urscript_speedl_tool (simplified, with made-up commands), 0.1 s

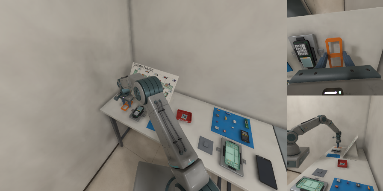R -137 672 594, 0 100 1, -86 -1 51, 49. Base. Camera 718, 0 69 72, 100 0 0

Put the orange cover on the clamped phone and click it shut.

speedl(in_tool([-0.004, -0.224, -0.026, 0.00, 0.00, 0.00]), a=5)
rq_move(160)
set_base([0.000, 0.000, 0.00])
